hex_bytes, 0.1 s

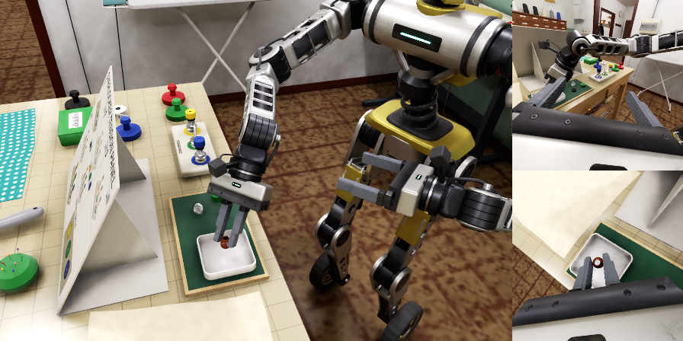R -45 592 531, -27 81 -52, -88 1 47, 20. L 197 475 596, -83 7 55, 56 14 82, 110. Base. Camera 656, 1 63 78, 100 -2 0

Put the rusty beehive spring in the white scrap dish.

7B67FB869800800800E4D800800800800800800000800800800
